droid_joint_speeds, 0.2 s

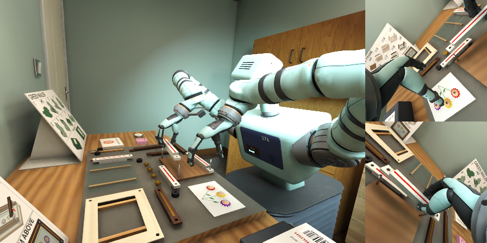R joints 149 70 -104 131 -125 87 -109, 500 -118 925, 2 -1 -100, 100 -7 2, 15, tips 13 25 104, 18 52 105, 3 53 105. L joints 144 66 -90 133 -123 96 -111, 461 81 943, -1 0 -100, -100 0 1, 81, tips 13 10 103, 18 -89 104, 3 -90 105. Torso joints 85. Base. Camera 727 467 1131, -43 -88 -19, -90 43 5

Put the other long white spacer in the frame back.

[-0.08, -0.01, 0.04, 0.00, 0.01, -0.18, -0.09, 1.00, 0.000, 0.000, 0.000, 0.000, 0.000, 0.000, 0.000, 0.000, 0.000, 0.00, 0.00, 0.00, 0.00, 0.00, 0.00, 0.00, 0.00, 0.000, 0.000, 0.000, 0.000, 0.000, 0.000, 0.000, 0.000, 0.000, 0.000, 0.000, 0.000, 0.00]
